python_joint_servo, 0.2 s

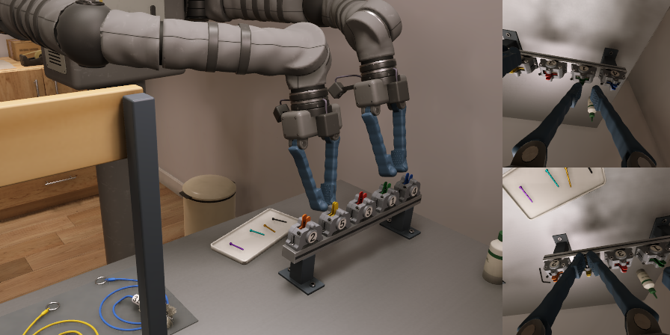R joints 87 7 -93 62 -133 93 -145, 696 -11 114, 29 -3 -96, 10 99 0, 4. L joints 91 22 -94 65 -124 85 -165, 739 136 152, 34 -3 -94, 10 99 0, 18. Camera 1105 -601 477, -65 65 -39, 70 71 3
right.servo_j([1.523, 0.127, -1.621, 1.079, -2.330, 1.621, -2.534])
right.gripper.move(0.004)
left.servo_j([1.594, 0.383, -1.645, 1.140, -2.173, 1.481, -2.878])
left.gripper.move(0.018)

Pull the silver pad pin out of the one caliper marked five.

right.servo_j([1.524, 0.134, -1.623, 1.097, -2.332, 1.624, -2.523])
right.gripper.move(0.000)
